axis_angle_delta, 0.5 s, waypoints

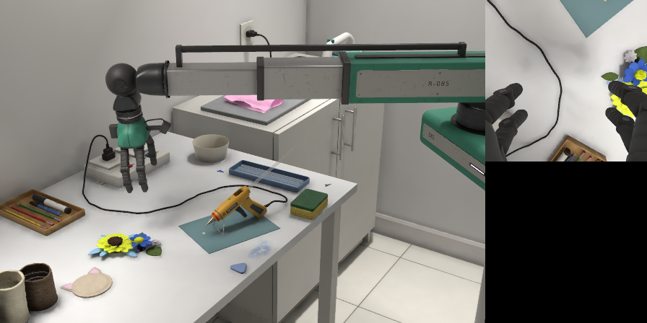R 816 -242 867, -10 -7 -99, 32 94 -10, 101, tips 18 -59 147, 18 58 147, -18 58 147, -18 -58 147. Camera 931 1190 1555, -22 -88 -42, -97 26 -2

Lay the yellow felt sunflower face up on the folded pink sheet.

position: 8.4 11.4 -0.8; rotation: 0.45 -0.59 0.67 9.6; gripper: 10.1; thumb: 0.0 0.0 0.0; index: 0.0 0.0 0.0; middle: 0.0 0.0 0.0; ring: 0.0 0.0 0.0
